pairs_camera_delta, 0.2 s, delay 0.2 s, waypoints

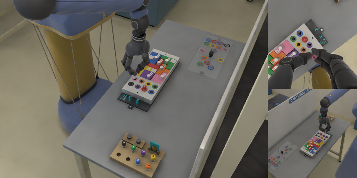R 7 -90 1336, -7 70 71, -94 19 -28, 3, tips 0 -13 176, 15 7 176, -15 18 178. Base. Camera 1916, 1 -68 -74

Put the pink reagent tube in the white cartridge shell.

position x=+3 y=-10 z=+52 rotation rx=+1.2 ry=-0.3 rz=-0.3 grip=-3 thumb thumb_x=+0 thumb_y=+8 thumb_z=-3 index index_x=+0 index_y=-1 index_z=+0 middle middle_x=+0 middle_y=-11 middle_z=-4 | base forward=+0 left=+0 turn_left=+0.0
